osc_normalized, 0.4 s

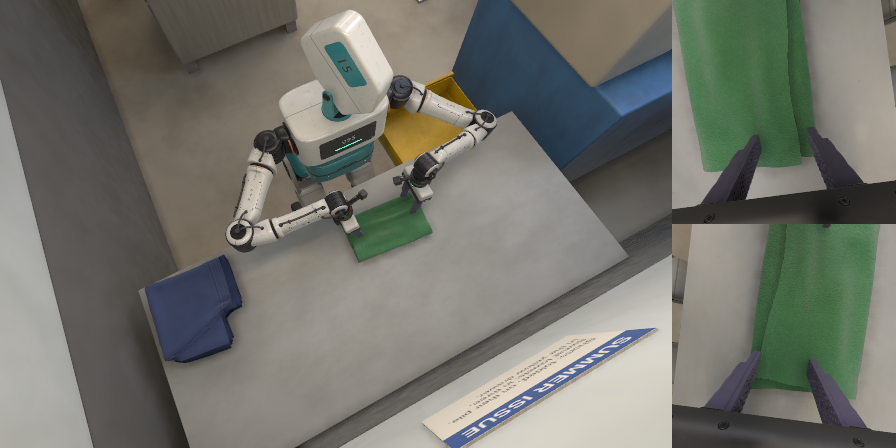R 348 -70 848, 7 25 -97, 100 -5 5, 65. L 354 151 846, 5 -9 -99, -100 5 -5, 65. Base. Camera 736 -307 2154, -31 13 -94, 44 90 -2

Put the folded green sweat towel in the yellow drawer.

[-0.001, 0.003, -0.085, 0.000, 0.000, 0.000, -0.01, 0.004, 0.002, -0.084, 0.000, 0.000, 0.000, -0.01, 0.000, 0.000, 0.000]
